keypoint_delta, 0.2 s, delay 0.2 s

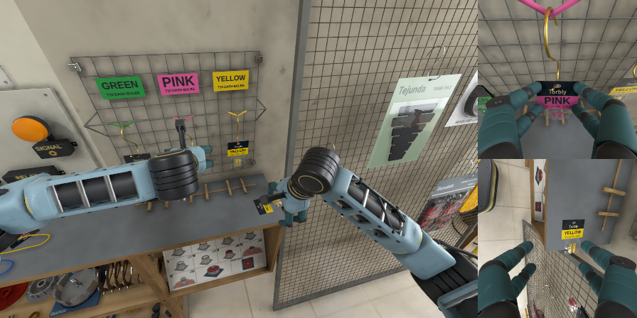R 123 430 340, -10 93 36, -30 -37 88, 66, tips 19 -41 131, 19 41 131, -19 41 131, -19 -41 131. L -130 301 408, -13 48 87, 99 0 15, 44, tips 18 30 131, 19 -30 131, -19 -30 131, -19 30 131. Base. Head 0 37. Camera 519, 0 61 80, 100 0 0

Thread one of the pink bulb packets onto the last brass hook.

R500500500501502496499498504t500501500i500500500m500500500r500500500 L500502500495498500504498502t500504500i500497500m500497500r500503500 B500500500
